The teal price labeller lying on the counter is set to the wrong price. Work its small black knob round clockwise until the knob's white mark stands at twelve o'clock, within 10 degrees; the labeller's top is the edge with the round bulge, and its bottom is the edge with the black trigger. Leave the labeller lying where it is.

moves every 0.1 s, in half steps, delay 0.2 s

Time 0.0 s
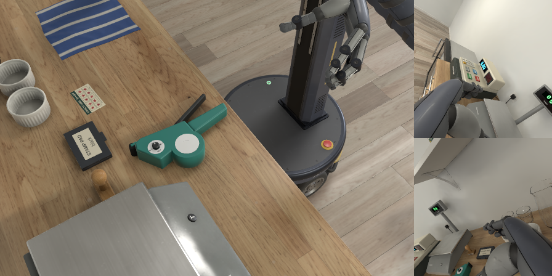C555 R444650477542529414412491454096t515488623i521606624m504606625r487607622l472604602e461706573 L540631380416529455452496587096t515512623i521394624m504394625r487393622l472396602e624672407

hold
Lm500502500
Li498500500m500519499r500511501l500502501
Li496500500m500544485r500542494l502524507
Li495500500m502554462r502563467l506554496
Lm502539457r503549448l507560468
Li498500500m502516471r502521458l505536455
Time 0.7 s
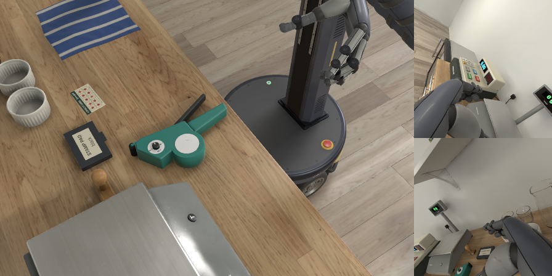C555 R444650477542529414412491454096t515488623i521606624m504606625r487607622l472604602e461706573 L540631380416529455452496587096t515512623i520394624m504408625r487402622l472398604e624672407

Ll501510466
Lm500501494l500499485
Lt500499500i500501500m500500495r500499495
L497514497499506508500t500491501i500509501r500499496l500499497
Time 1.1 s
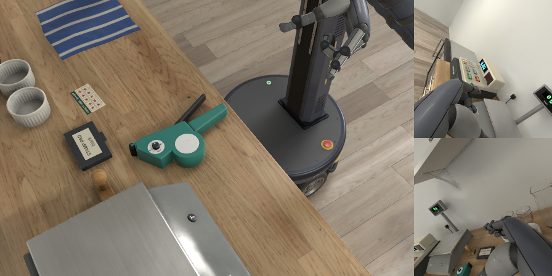C555 R444650477542529414412491454096t515488623i521606624m504606625r487607622l472604602e461706573 L540631380416529455452496587071t515512623i515395624m506457579r490461571l479462566e624672407

L494536492497512521500t500486501i500512501
L490552488495516528500t500486499i500515495
L487558488495518531500t500488493i500514489l501500500
L479566491494518534500t500487485i500513484
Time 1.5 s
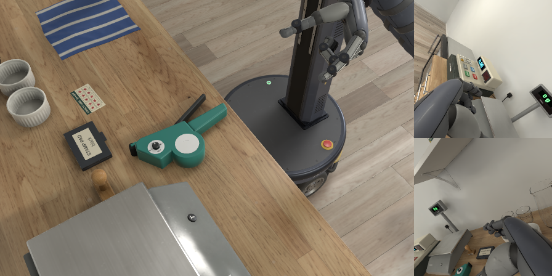C555 R444650477542529414412491454096t515488623i521606624m504606625r487607622l472604602e461706573 L539634379412522458456493589058t515503624i515404625m506456574r490460566l478461560e624681410

L469574495494516534500t501490485i501510488e490616587
L455580499496510527500t501489489i501510494
L442582502499504517500t500495497i500499500
L430576510501498504500t500493498i501506498m500500498r500500498l500500499
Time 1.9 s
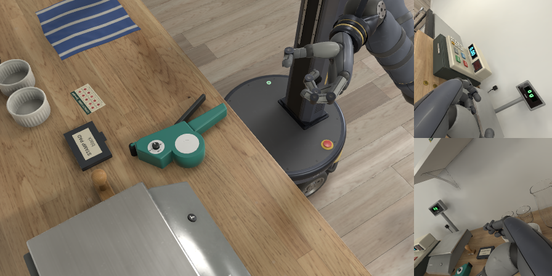C555 R444650477542529414412491454096t515488623i521606624m504606625r487607622l472604602e461706573 L535646377405501468468488594033t516487613i516421611m506456574r490460566l479461560e622708426

L420568518505490490500t500497499i500504499m501500500r501500500l500501500
L422552522507482481500m500500501r500500501l500500501
L429538521509480474500t501499500i500501501m500500501r500500501l500500501e414496455
L437530522511482470500
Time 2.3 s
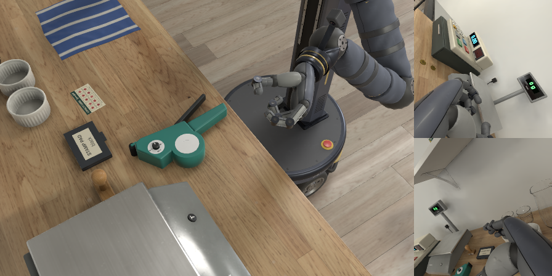C555 R444650477542529414412491454096t515488623i521606624m504606625r487607622l472604602e461706573 L519664379405495468469485594020t516478606i517429607m506456573r490460565l479461559e612721433

L443524519511482470500t500496499i501505499m500500499r500500499l500500499
L447520518513482468500t501490497i502511496m500500497r500500497l501500497
L449518517513484468500t500500501i500499500m500500501r499500500l501500500
L452516517513486468500t500503501m500500501r500500501l500500501
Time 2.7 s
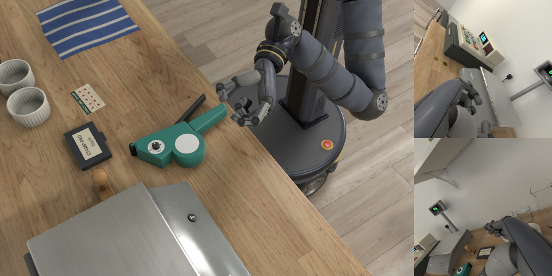C555 R444650477542529414412491454096t515488623i521606624m504606625r487607622l472604602e461706573 L507672383411513456455487588018t517477606i517431608m506457574r490460566l479461560e591719424

L453516516513486468500e409472485
L456514516515488469500e410474495
L456512513515488471500e393502541
L458514512515490471500e376524589
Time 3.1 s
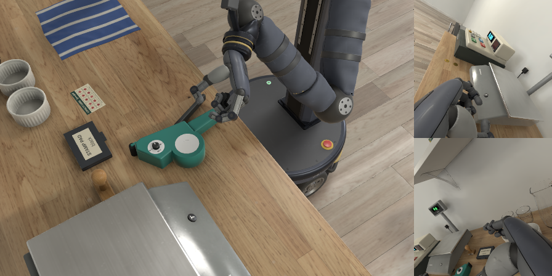C555 R444650477542529414412491454096t515488623i521606624m504606625r487607622l472604602e461706573 L495677387425540448440492580016t517475606i517431607m506457574r490460566l479461560e570715421

L459518514518490469500e379518602
L462520514518492469500e394498592
L464520510519494470500e411484578
L465522506521496472500e425476563
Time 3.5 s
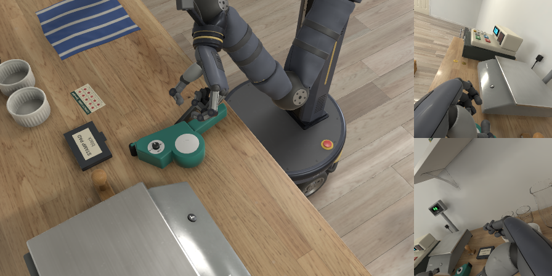C555 R444650477542529414412491454096t515488623i521606624m504606625r487607622l472604602e461706573 L487681390441562449433497574017t517476606i517431607m506457574r490460566l478461560e545716435

L467524504522498473500e435468553
L470528505525500477500e445468544
L474530504527504480500e456468535
L483524501522504486500e471476522
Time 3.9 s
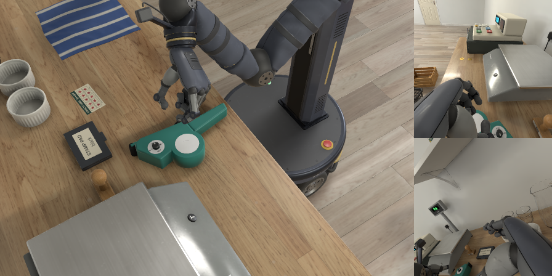C555 R444650477542529414412491454096t515488623i521606624m504606625r487607622l472604602e461706573 L480687392458581459431501572017t517476606i517431607m506457574r490460566l478461560e528711450

L493512498510502494500e486488509
hold
hold
hold
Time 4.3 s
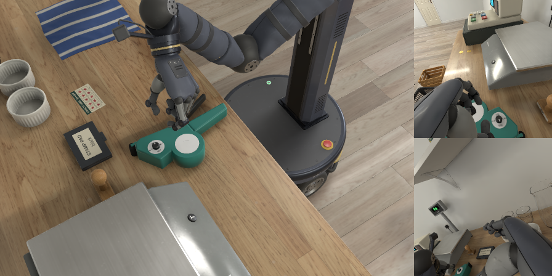C555 R444650477542529414412491454096t515488623i521606624m504606625r487607622l472604602e461707573 L476692393467590472432497573017t517476606i517431607m506457574r490460566l478461560e522706455

hold
L492516494509502489500t500496500i500504500e492488499
L484534487517504477500t500497499i500503499l500500499e480474498
L481542484521504472500t500498500i500502500l501500500e478466495
L481544484522504473500t500498499i500503499r500500499l501500500e481466493
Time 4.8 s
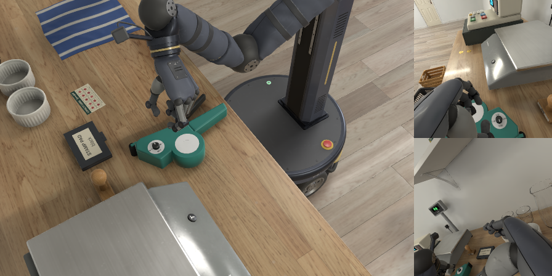C555 R444650477542529414412491454096t515488623i521606624m504606625r487607622l472604602e461706573 L476693392469592475432497574016t517475606i517432607m506457574r490460566l478461560e521705455

L484540487522504473500t500494498i501507497m500500497r500500497l500499498e480462488
L487536488521504475500t500500501i500501500m500500501r499500500l500499500e481462487
L491530492516504481500t500496500i500504500m500500499r500500499l500500499
L495522497510502487500t500499501i500502502m500500502r500500502l500501501
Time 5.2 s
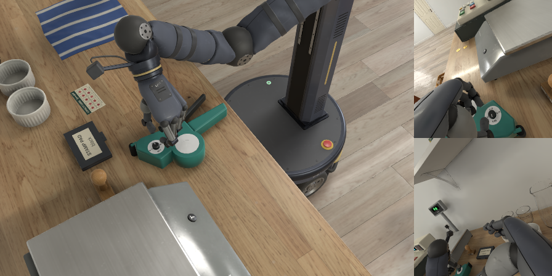C555 R444650477542529414412491454096t515488623i521606624m504606625r487607622l472604602e461706573 L472703390489599491434499575009t517470605i518437606m506457573r490460565l479461559e516698454

L499514498505500493500t500497501i500503502
L500508500t500497501i500501501
L500504500t500497500i500499500
Lt500500499i500503499
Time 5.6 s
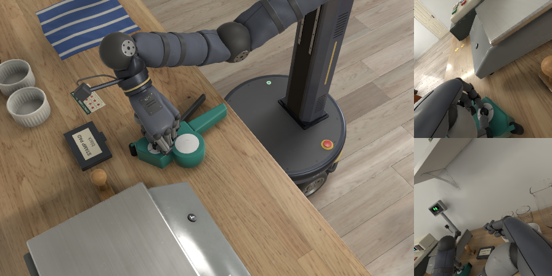C555 R444650477542529414412491454096t515488623i521606624m504606625r487607622l472604602e461706573 L471708389500600500435500576005t517468606i518439608m506457574r490460566l478461559e515693452

Lt501496497i501508496m500500498r500500498l501499498
Lt501491495i502512494m500500497r500500497
Lt501489495i502511494m500500497r500500497l501499497
Lt501488495i502512494m500500497r500500497
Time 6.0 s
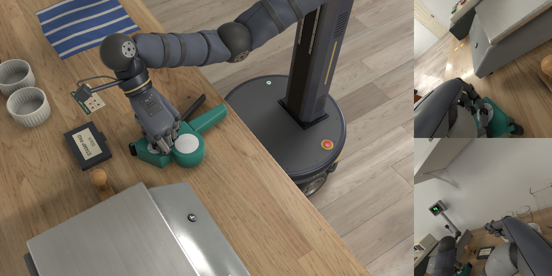C555 R444650477542529414412491454096t515488623i521606624m504606625r487607622l472604602e461706573 L471708389500600500435500576003t517467606i518440607m506457573r490460565l479461558e515694452

L500502500500504500500m500500497r500500497l500500498
L502504499500522500500m500500497r500500497l500500498e518526493
L502504499500546500500m500500497r500500497l500500498e537546479
L500506497500572500500e559562461
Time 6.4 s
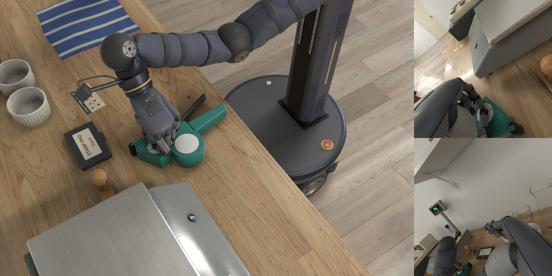C555 R444650477542529414412491454096t515488623i521606624m504606625r487607622l472604602e461706573 L471708389500600500436500577003t517466606i518440608m507457570r490460562l479460556e515694452

L500508497500590500500m500500497r500499497l500499498e567564462
L500508497502598499500e563556473
L499508498502600499500e557546478
L497508497500600500500m500499498r500499499l500499499e561534461
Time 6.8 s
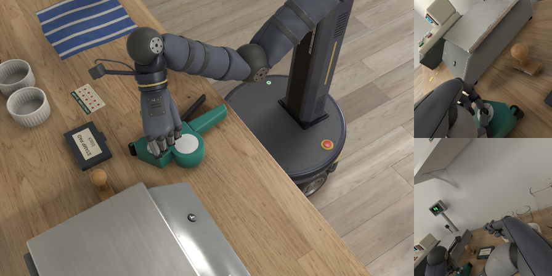C555 R444650477542529414412491454096t515488623i521606624m504606625r487607622l472604602e461706573 L471708389499600500488500599003t518466606i518440608m507457566r490460558l478459553e525705445

L497508497500600500500e579520433
L499508498500600500500e574506432
L499508498502600499500m500499499r499499499l500500499e554498449
L498508501502598499500
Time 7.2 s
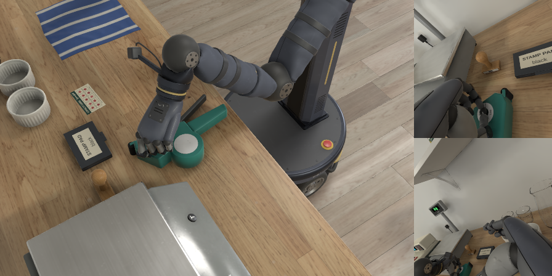C555 R444650477542529414412491454096t515488623i521606624m504606625r487607622l472604602e461706573 L471708388500600499558501581003t518466606i518440608m507456563r490459557l478458552e539712436

L498508501500598500500
L498508501500600500500
L498508501500600500500
L498508501502600499500
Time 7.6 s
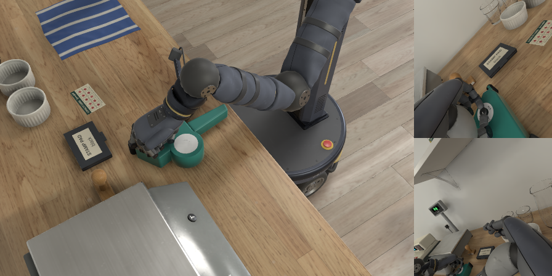C555 R444650477542529414412491454096t515488623i521606624m504606625r487607622l472604602e461707573 L470708388500600499598500522004t518466606i518440608m507455563r490458556l478458551e547709426

L498508501502600499500
L500508500500600500500
L501508502500596500500
L501508502502580499500
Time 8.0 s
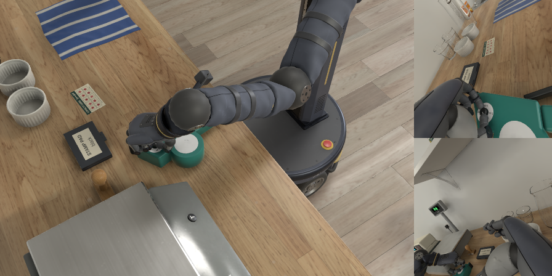C555 R444650477542529414412491454096t515488623i521606624m504606625r487607622l472604602e461706573 L470708388500600499587500450004t518466606i518440608m507455563r490458556l478458551e544697418

L501508502502560499500
L503508500500534500500
L503508500500514500500
hold
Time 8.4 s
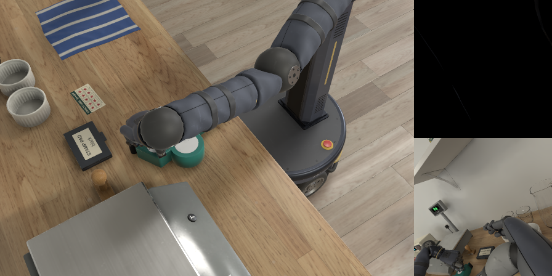C555 R444650477542529414412491454096t515488623i521606624m504606625r487607622l472604602e461707573 L470708389500600500550500413004t518466606i518440608m507455563r490458556l478458551e536680415

hold
L502504499t500492496i502510495r500499500
L502500499t500497499i501503499
L502492499t500501500i500499500r500501500
L502482499498500501500t500503501i500498500r500501500
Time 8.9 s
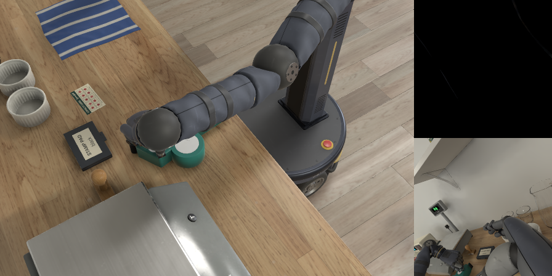C555 R444650477542529414412491454096t515488623i521606624m504606625r487607622l472604602e461706573 L470708389500600500547500412004t519466606i518440608m507455563r490457556l478458551e535678415

L504462499498500513500t500504500i499496500
L507442502494500524500t499509501i498491500m500501504r500501502l500501501e528522484
L513428502492500531500t497516502i498484500m500501506r500501506l501502505e549522474
L518418503493502535500t496514505i497483505m500500506r500501506l501501504e561512467
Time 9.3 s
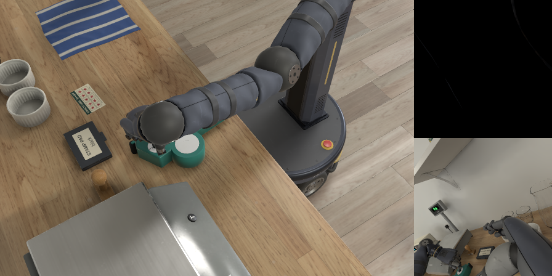C555 R444650477542529414412491454096t515488623i521606624m504606625r487607622l472604602e461706573 L470702389494600498547502412009t518470606i518437608m507455563r490458556l478458551e536678414

L522418505491502536500t497512505i498488505m500500506l501502504e565506466
L524424506491502536500m500501505r500500502l500501504e568504469
L525436508493502538500m500501504r500500502l500500504e564512477
L524450506493502538500r500500502e555524488
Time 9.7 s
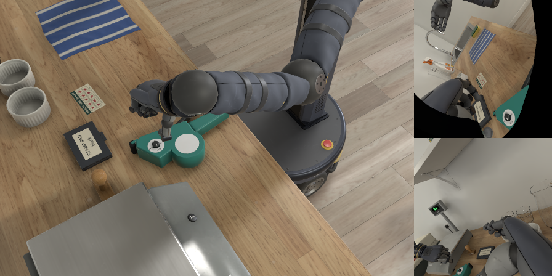C555 R444650477542529414412491454096t515488623i521606624m504606625r487607622l472604602e461706573 L473685389468594492545507411034t515487612i515418613m507456571r490460562l479461556e548682408

L517466504493502538500r500500502
L513480502493502535500r500500502
L508490501496500519500
L503496500498500507500
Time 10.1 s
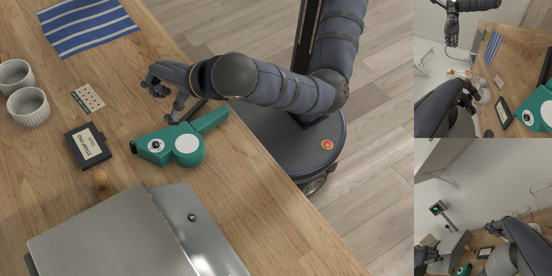C555 R444650477542529414412491454096t515488623i521606624m504606625r487607622l472604602e461706573 L476675390443581487541514410036t514489612i515418613m507457574r490460565l478461559e560686405

hold
hold
hold
hold
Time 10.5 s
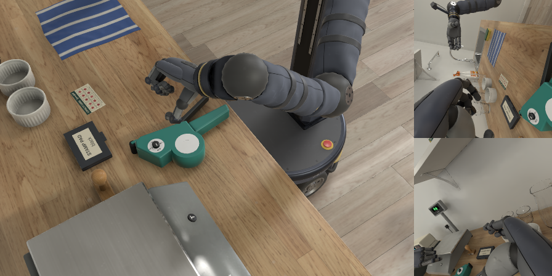C555 R444650477542529414412491454096t515488623i521606624m504606625r487607622l472604602e461706573 L477673390438577486540515410036t514489612i515418613m507457574r490460566l478460559e563689405

hold
hold
hold
hold
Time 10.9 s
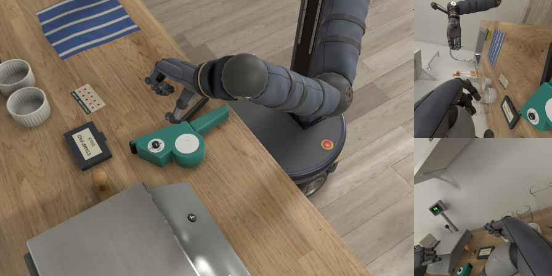C555 R444650477542529414412491454096t515488623i521606624m504606625r487607622l472604602e461706573 L477674390438577486540515410036t514489612i515418613m507457574r490460566l478460559e563689405

hold
hold
hold
hold
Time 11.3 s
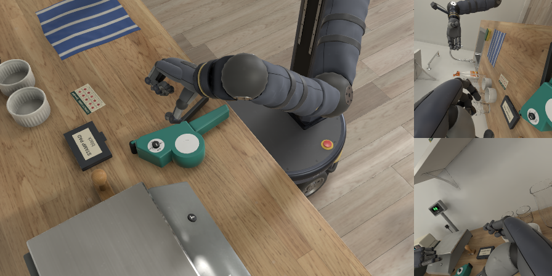C555 R444650477542529414412491454096t515488623i521606624m504606625r487607622l472604602e461706573 L477674390438577486540515410036t514489612i515418613m507457574r490460566l478460559e563689405

done
